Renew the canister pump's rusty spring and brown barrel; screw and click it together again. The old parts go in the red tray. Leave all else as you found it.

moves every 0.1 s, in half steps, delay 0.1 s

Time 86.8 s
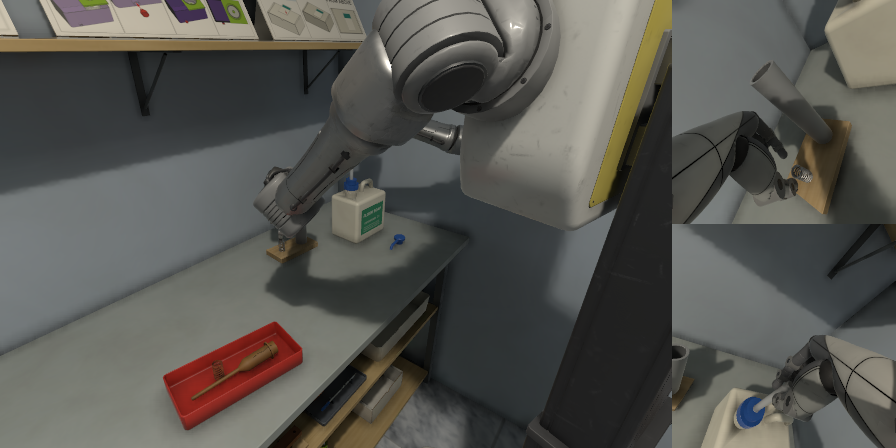C525 R516578547498599510453490587003t517538634i526558636m507557636r489546560e610556493 L458632513489599498520500402019t515474634i517424635m507453580r489457572e483561405

R501548497t497506498
R500550496t497506498e501512490
R501546497t497506498
R502534499t497506498
R501524497t497505499m500498499
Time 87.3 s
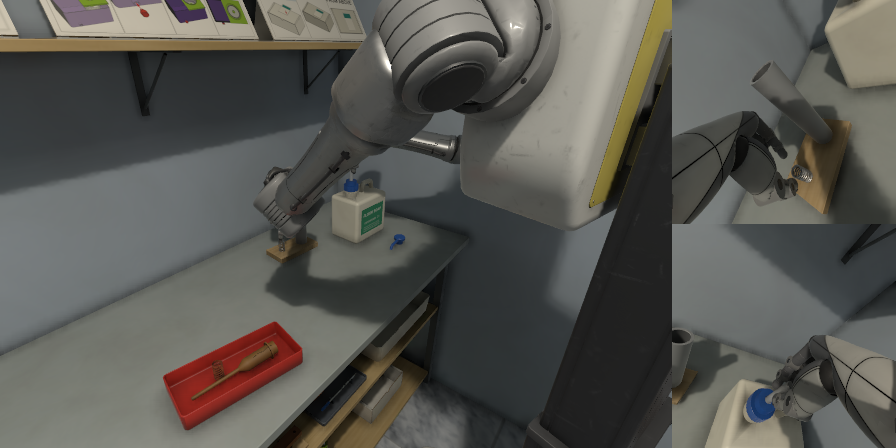C525 R516590547498599510453490587003t517538634i526558636m507557636r489546560e611560490 L458632513489599498520500402019t515474634i517424635m507453580r489457572e483561405

R501512497t499502500i500499500m500499500
R502504496t500499500i500501500m500501500
hold
R501498497t500501500i500499500m500499500
R500498500492500498500t500501500i500499500
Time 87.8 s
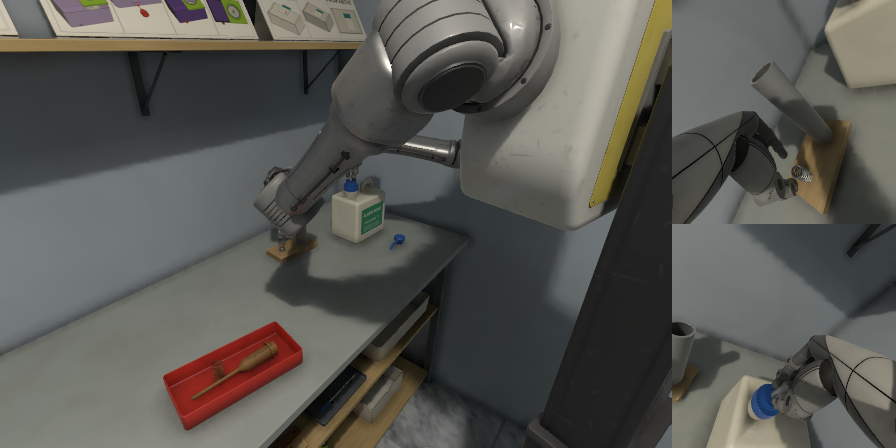C525 R516594547498599510452490587006t516537634i526559636m507559636r489546560e611561488 L458632513489599498520500402019t515474634i517424635m507453580r489457572e483561405

R499498503481498496500t500499500i500501500m500500499
R499498503483472496500t499495499i500505499m500505499
R500496500492438498500t498490500i501512499m500512499r500499504
R502496499497418499500t498489500i499514499m500517499r501498507
R503494498500412500500t498489500i499513500m500514500r501497507
